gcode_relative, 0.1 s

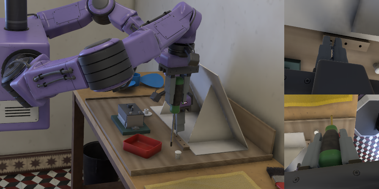R 453 -247 1074, 0 1 -100, -98 -20 0, 30. L 566 -16 879, 13 3 -99, 6 -100 -2, 8. Base. Camera 29 -1315 1486, 28 90 -34, 96 -27 7

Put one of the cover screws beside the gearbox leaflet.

T1 G91 G1 X0.0 Y0.0 Z0.0 A0.0 B0.0 C0.0 S0.0
T2 G91 G1 X0.9 Y-0.1 Z-2.4 A0.0 B0.0 C0.0 S7.0
